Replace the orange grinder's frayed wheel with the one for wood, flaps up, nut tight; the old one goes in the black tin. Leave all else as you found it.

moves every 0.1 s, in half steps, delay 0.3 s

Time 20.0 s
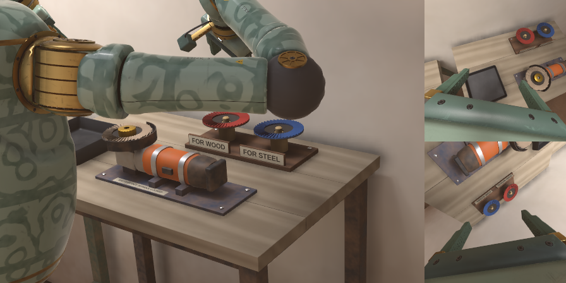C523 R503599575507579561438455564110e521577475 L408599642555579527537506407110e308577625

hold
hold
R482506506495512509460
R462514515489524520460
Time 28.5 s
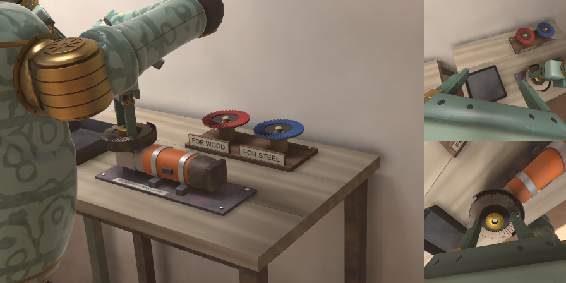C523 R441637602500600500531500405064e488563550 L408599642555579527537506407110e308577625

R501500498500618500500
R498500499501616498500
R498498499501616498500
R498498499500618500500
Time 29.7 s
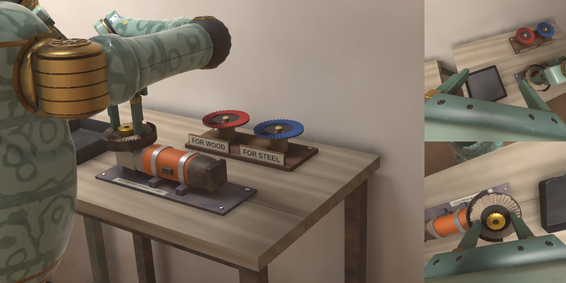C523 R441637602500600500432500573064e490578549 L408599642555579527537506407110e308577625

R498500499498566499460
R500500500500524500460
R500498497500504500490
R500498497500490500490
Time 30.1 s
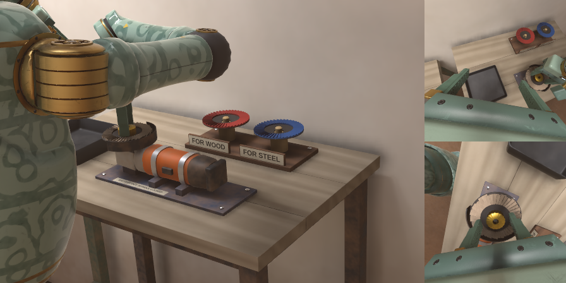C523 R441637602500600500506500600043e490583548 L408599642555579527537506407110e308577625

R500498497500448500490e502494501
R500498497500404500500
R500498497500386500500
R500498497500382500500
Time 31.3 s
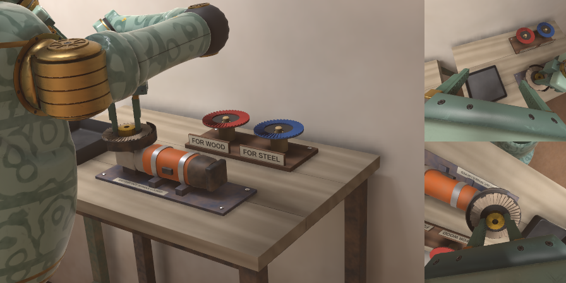C523 R441637602500600500401500485039e489572550 L408599642555579527537506407110e308577625

R500496497499382502500
R500496497500382500500
R500496497500382500500
R500496497500384500500
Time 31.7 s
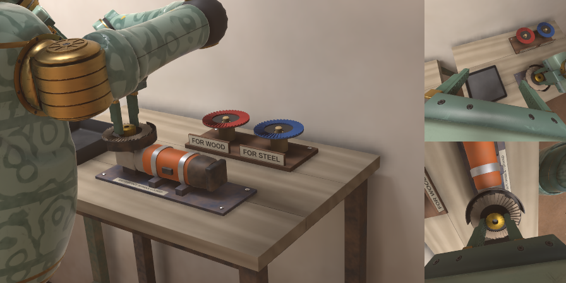C523 R441637602500600500451500413039e489568550 L408599642555579527537506407110e308577625

R500494497500382500500
R500494497500382500500
R500494497500382500500
R500494497500382500500
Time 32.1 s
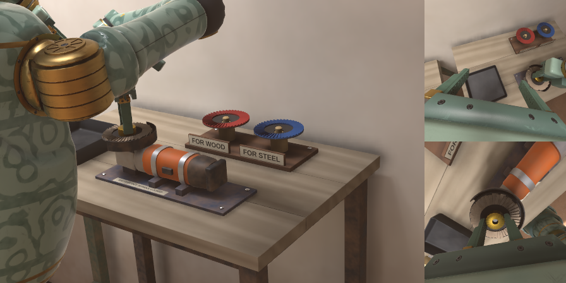C523 R441637603500600500537500407039e488564550 L408599642555579527537506407110e308577625

R500494497500382500500
R500494497500392500500
R500494497500434500500
R500494497500476500500
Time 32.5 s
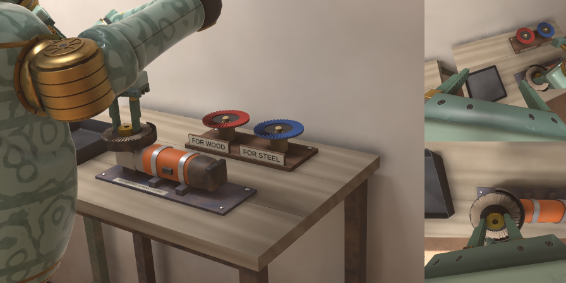C523 R441637603500600500596500472039e487561550 L408599642555579527537506407110e308577625

hold
hold
R500494497500502500510
R500494497500502500509
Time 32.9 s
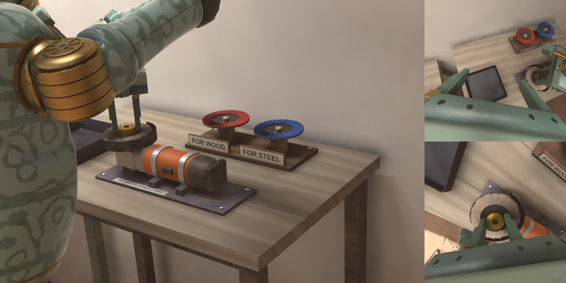C523 R441637603500600500599500513039e486559550 L408599642555579527537506407110e308577625

hold
hold
R500500500500508500516
R500502500500550500500
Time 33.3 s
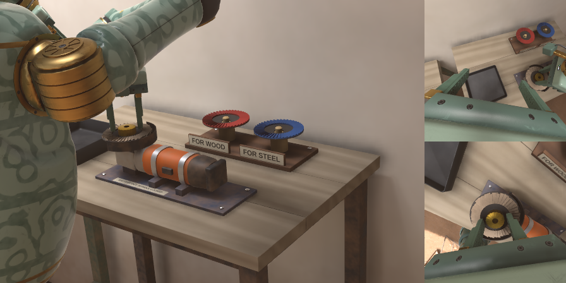C523 R441636602500600500599500513048e486559550 L408599642555579527537506407110e308577625

R498504499500594500500
R498504499500614500500e506520499
R501502498500616500500
R501500498500616500500
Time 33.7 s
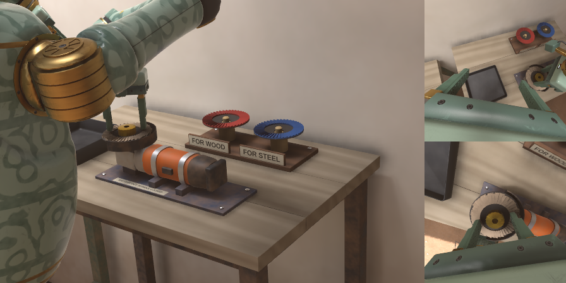C523 R441637602500600500599500486064e487559550 L408599642555579527537506407110e308577625

R500498500500618500500
R500498500500618500500
R500500497500618500500
R498500499500616500500
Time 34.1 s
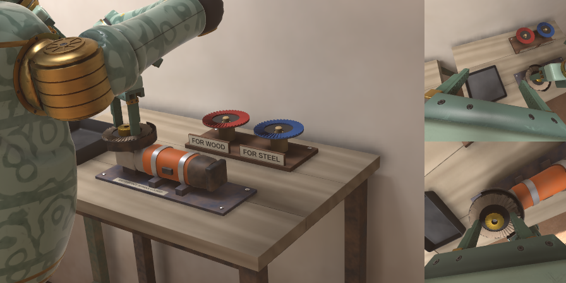C523 R441637602500600500551500414064e488563550 L408599642555579527537506407110e308577625

R500498500500616500500e507524498
R500498500500618500500
R500500500500618500500
R498500499501616498500
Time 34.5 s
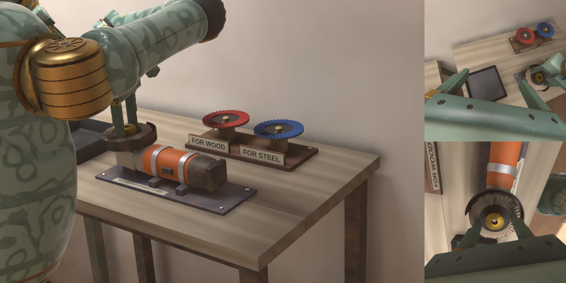C523 R441637602500600500465500406064e488566550 L408599642555579527537506407110e308577625

R500498497501616498500
R500498497500618500500
R500500500500618500500
R500500500500616500500
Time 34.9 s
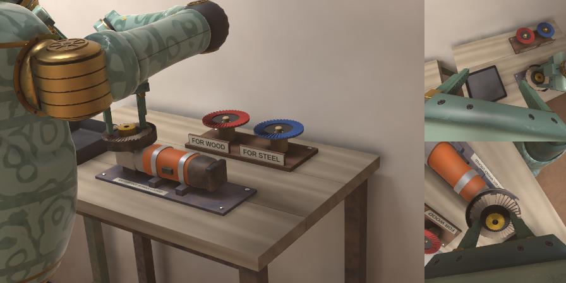C523 R441637602500600500405500469064e490571549 L408599642555579527537506407110e308577625

R498498499500616500500
R500500497500618500500e500532497
R501500498500618500500
R500500500500616500500
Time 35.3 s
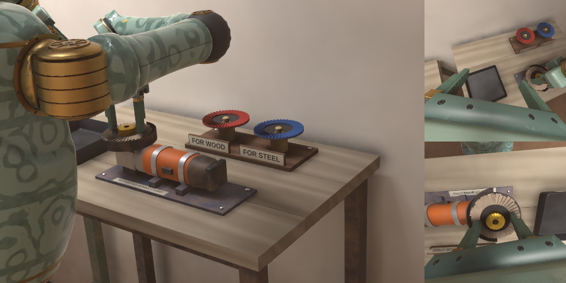C523 R441637602500600500417500555064e490575549 L408599642555579527537506407110e308577625

R500500500500608500460
R498500499500568500460
R498500499500524500460
R500498497498502499462
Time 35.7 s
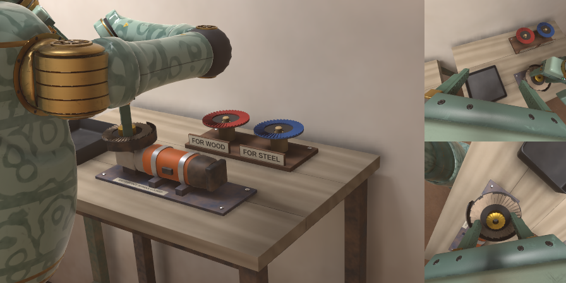C523 R441637602500600500491500600064e490582548 L408599642555579527537506407110e308577625

R500498497498490499500
R500498497500448500500
R500498497500404500500
R500498497500386500500
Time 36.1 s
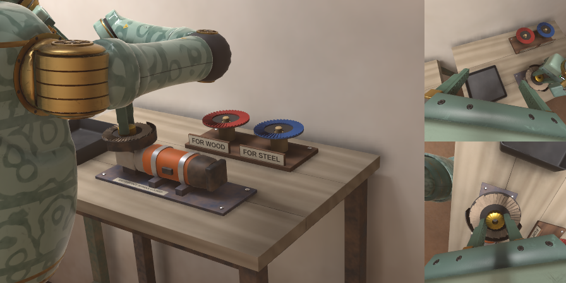C523 R441637602500600500510500599038e490584548 L408599642555579527537506407110e308577625

R500498497500382500500e500476503
R500496497500382500500
R500496497500382500500
R500496497500382500500
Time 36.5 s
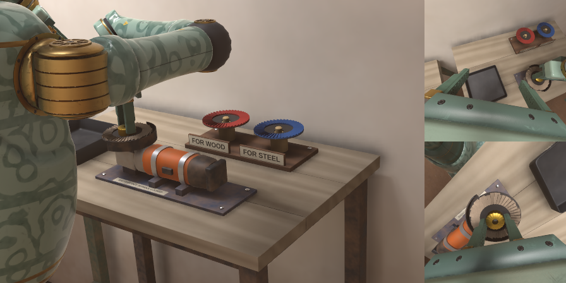C523 R441637603500600500444500583038e490579549 L408599642555579527537506407110e308577625

R500496497500382500500
R500496497500380500500
R500496497500380500500
R500496497500382500500
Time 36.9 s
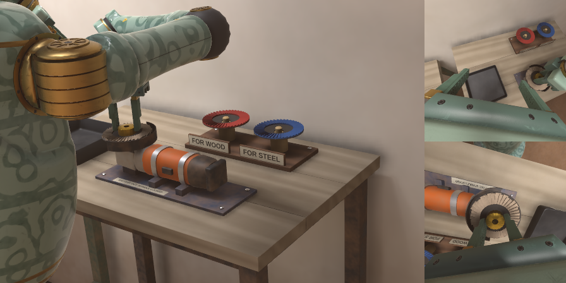C523 R441637603500600500400500508038e490574549 L408599642555579527537506407110e308577625

R500496497500382500500e496480502
R500496497500382500500
R500494497500382500500
R500494497500382500500
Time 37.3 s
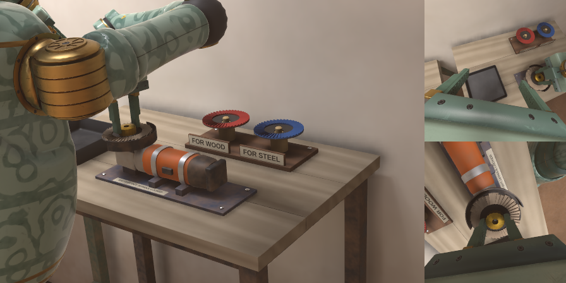C523 R441637603500600500432500426038e489568550 L408599642555579527537506407110e308577625

R500494497500382500500
R500494497500382500500
R501494498500382500500
R501494498500382500500e498488499
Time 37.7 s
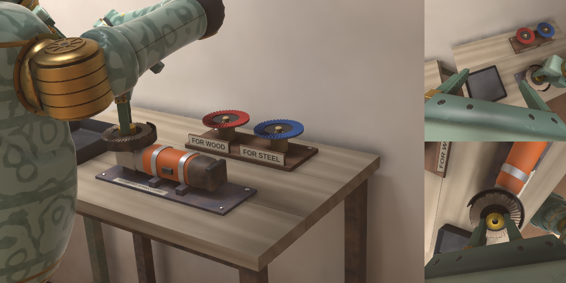C523 R441637603500600500516500401038e488564550 L408599642555579527537506407110e308577625

R501494498500384500500
R501494498500384500500
R500494497500390500500
R500494497502432501500
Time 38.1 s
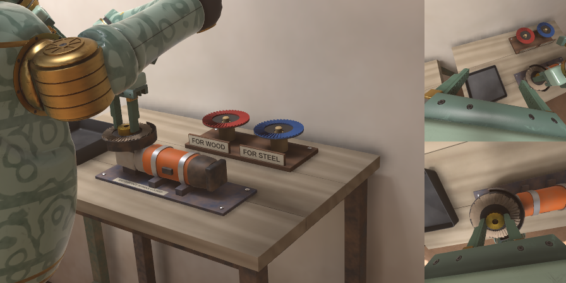C523 R441637602500600500587500451038e487561550 L408599642555579527537506407110e308577625

R498494499502476501500
hold
hold
R500494497500500500510
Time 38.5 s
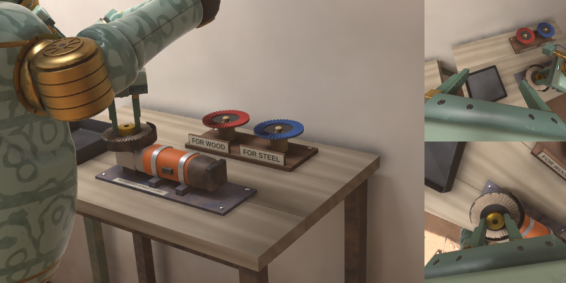C523 R441637602500600500599500512038e486559550 L408599642555579527537506407110e308577625

hold
hold
hold
R500500500500510500516
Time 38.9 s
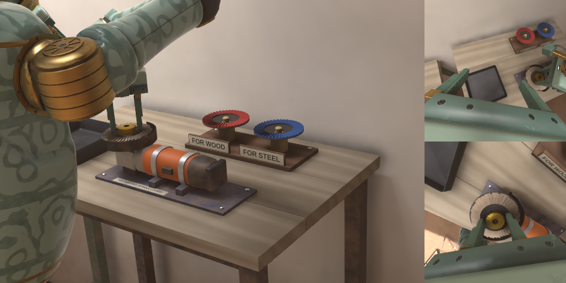C523 R441636602500600500599500513048e486559550 L408599642555579527537506407110e308577625

R500502500500550500500
R500506500500594500500
R500504500500614500500
R498500499500618500500
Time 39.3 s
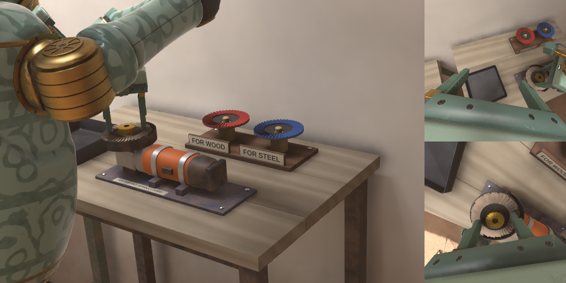C523 R441636602500600500600500505064e486559550 L408599642555579527537506407110e308577625

R498498499500618500500e507518498
R500500497500616500500
R501500498500616500500
R501500498500618500500
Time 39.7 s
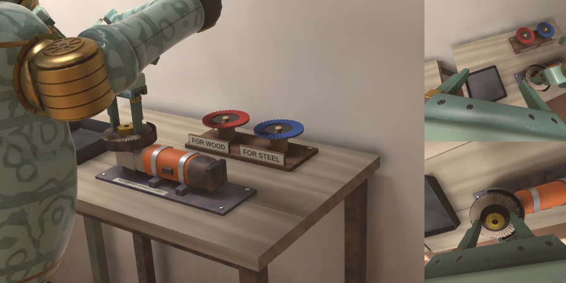C523 R441637602500600500569500428064e487561550 L408599642555579527537506407110e308577625

R500498500501618498500
R498498499501618498500
R498500499500616500500
R500500500500616500500e508526496
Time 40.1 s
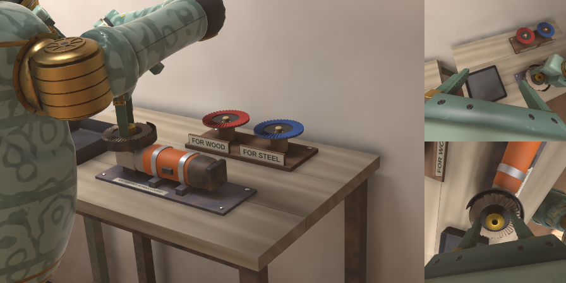C523 R441637602500600500486500401064e488565550 L408599642555579527537506407110e308577625

R501500498500618500500
R500498500500618500500
R498498499500616500500
R498498499501616498500
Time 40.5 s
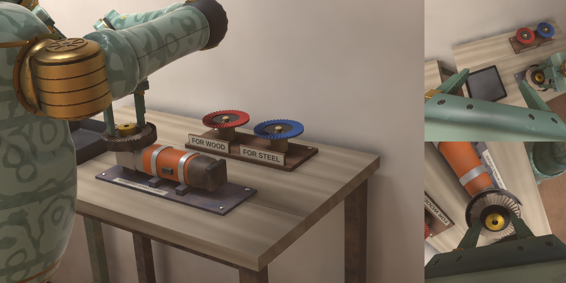C523 R441637602500600500414500449064e489569550 L408599642555579527537506407110e308577625

R501500498500618500500
R501500498500618500500
R498500499500616500500
R498498499500616500500e496534499
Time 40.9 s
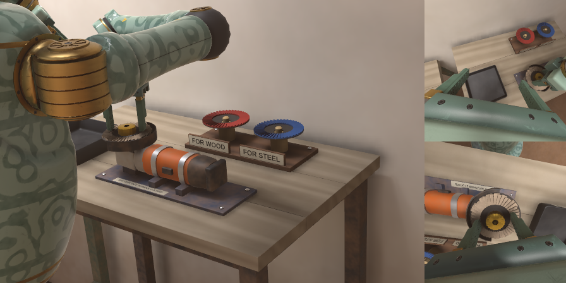C523 R441637602500600500407500536064e490574549 L408599642555579527537506407110e308577625

R500498500500616500500
R501500498500610500460
R498502499498568499460
R498500499498522499460
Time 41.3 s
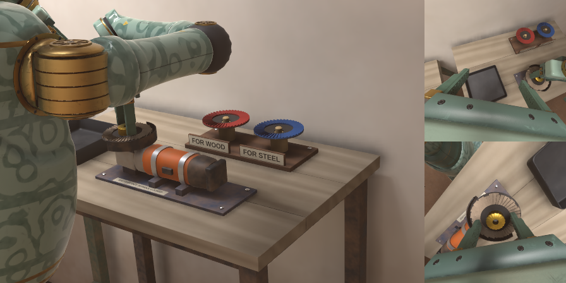C523 R441637602500600500481500598064e490582548 L408599642555579527537506407110e308577625

R498500496500502500490
R500500497500490500490
R498500499500448500490
R497500497500404500500
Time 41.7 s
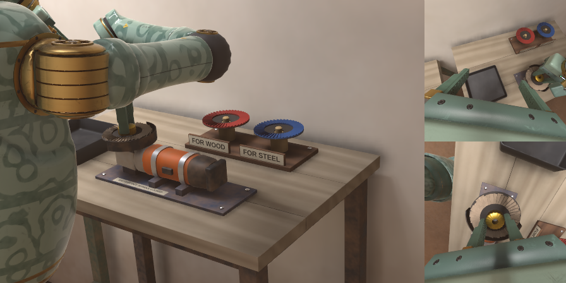C523 R441637602500600500511500599039e489584548 L408599642555579527537506407110e308577625

R497498497500386500500
R498498496500382500500
R498498496500380500500 L498498499
R498498496500382500500
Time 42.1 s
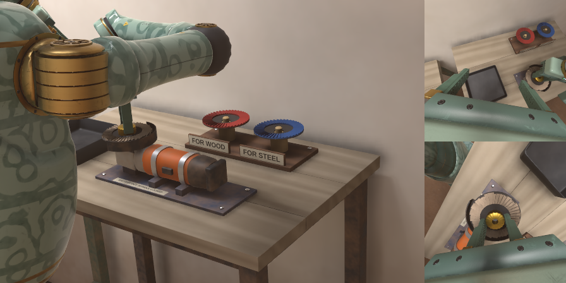C523 R441637603500600500464500593039e490581549 L408599642555579527537506407110e308577625

R498498496500382500500
R498498496500380500500
R498498496500382500500e499480502
R501498496500382500500
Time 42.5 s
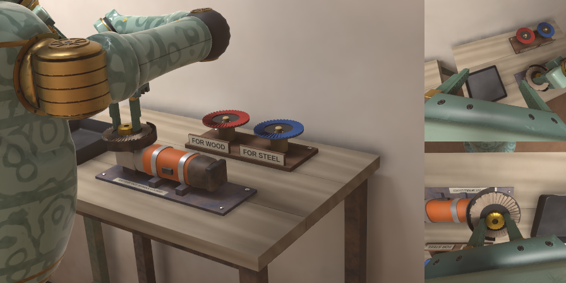C523 R441637603500600500405500530039e490574549 L408599642555579527537506407110e308577625

R501498496500380500500
R501496496500380500500
R501496496500382500500
R501496496500382500500
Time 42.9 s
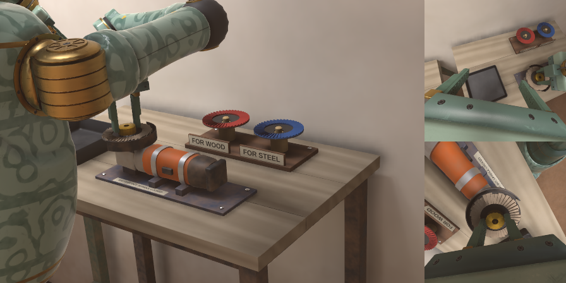C523 R441637603500600500417500444039e489570550 L408599642555579527537506407110e308577625

R501496496500382500500
R503496497501382498500
R501496498501382498500
R501496498501382498500e498490499
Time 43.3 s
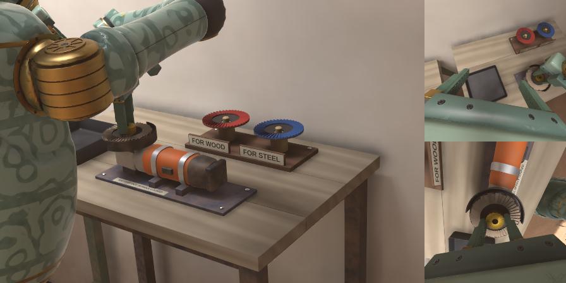C523 R441637603499600500493500400039e489565550 L408599642555579527537506407110e308577625

R501496498500380500500
R501494498500382500500
R501494498500382500500
R501494498500390500500
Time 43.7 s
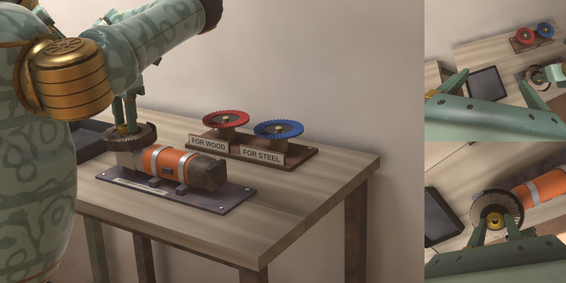C523 R441637602500600500581500441039e487561550 L408599642555579527537506407110e308577625

R500494500502432501500
hold
hold
R500494500500500500500
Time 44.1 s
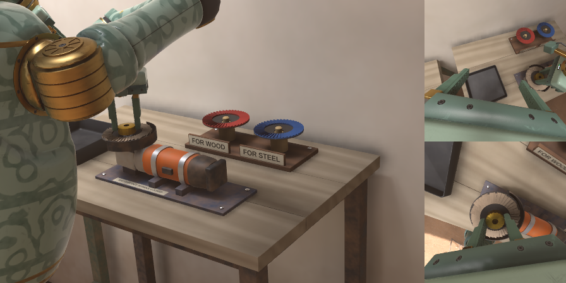C523 R441637602500600500600500508039e486559550 L408599642555579527537506407110e308577625

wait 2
R500494500502500501510
R500494500502500501509
R500496497500500500500
hold
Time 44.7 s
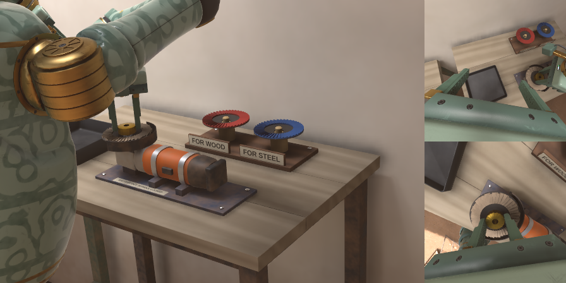C523 R441637602500600500599500512039e486559550 L408599642555579527537506407110e308577625

R498502499500508500516
R498504499500550500500
R498506499500594500500
R501504498500614500500
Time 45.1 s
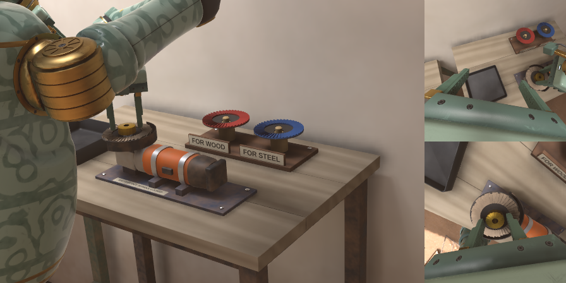C523 R441636602500600500599500512048e487559550 L408599642555579527537506407110e308577625

R501500498500618500500
R500500500500616500500
R498500499500616500500
R498500499500618500500e507520498
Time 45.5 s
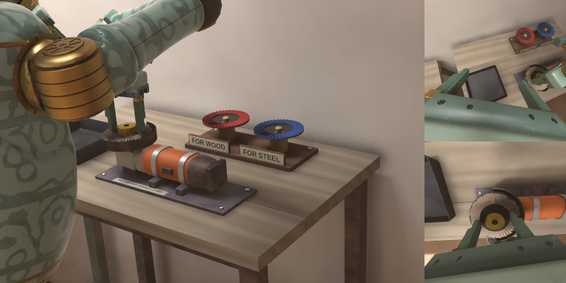C523 R441637602500600500583500445064e487561550 L408599642555579527537506407110e308577625

R501498498500618500500
R501500498500618500500
R500498500500616500500
R498500499500616500500
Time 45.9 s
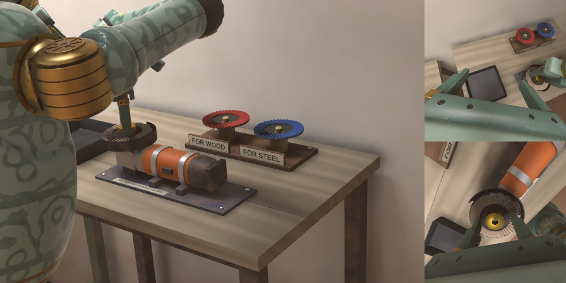C523 R441637602500600500509500400064e488564550 L408599642555579527537506407110e308577625

R498498499501618498500
R500500497501618498500
R500500500500616500500e504528498
R500500500500616500500
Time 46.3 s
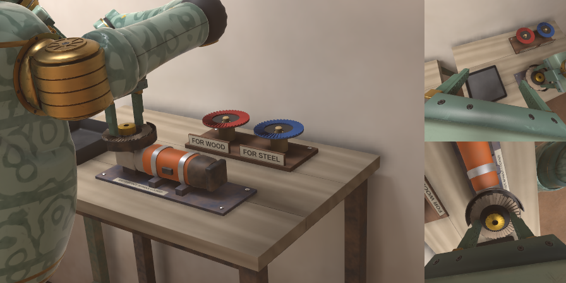C523 R441637602500600500427500431064e489567550 L408599642555579527537506407110e308577625

R500498500500618500500
R500498497500616500500
R500500497500616500500
R500500500500618500500
